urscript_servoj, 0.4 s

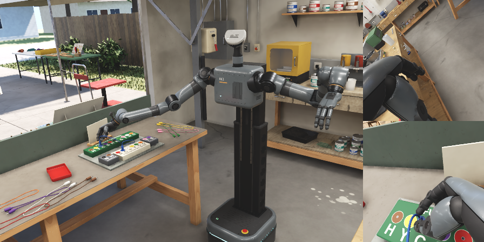R joints 36 36 18 38 13 -36 78, 686 -664 90, 70 21 -68, 12 -98 -18, 1, tips 17 33 124, 24 58 125, 6 44 75, -13 40 66. L joints -30 64 65 106 86 -91 -12, 332 635 360, 0 0 -100, -100 0 0, 96, tips 17 13 122, 29 -106 123, 6 -107 125, -18 -107 121. Torso joints 759. Base. Camera 1761 1093 879, -69 -65 -33, -67 74 -6
servoj([0.6221, 0.6235, 0.3067, 0.6548, 0.2191, -0.6275, 1.3689]) # right
rq_move(252) # right
set_thumb([0.017, 0.033, 0.124]) # right
set_index([0.024, 0.058, 0.125]) # right
set_middle([0.006, 0.044, 0.075]) # right
set_ring([-0.013, 0.040, 0.066]) # right
servoj([-0.5251, 1.1226, 1.1386, 1.8572, 1.5045, -1.5966, -0.2174]) # left
rq_move(0) # left
set_thumb([0.017, 0.013, 0.122]) # left
set_index([0.029, -0.106, 0.123]) # left
set_middle([0.006, -0.107, 0.125]) # left
set_ring([-0.018, -0.107, 0.121]) # left
set_torso([0.759])
set_base([0.000, 0.000, 0.0000])

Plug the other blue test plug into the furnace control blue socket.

servoj([0.6344, 0.6250, 0.3012, 0.6240, 0.2217, -0.6088, 1.3659]) # right
rq_move(255) # right
set_thumb([0.017, 0.040, 0.122]) # right
set_index([0.024, 0.050, 0.123]) # right
set_ring([-0.013, 0.041, 0.066]) # right
servoj([-0.5248, 1.1236, 1.1372, 1.8578, 1.5042, -1.5960, -0.2158]) # left
set_base([0.000, 0.000, 0.0005])
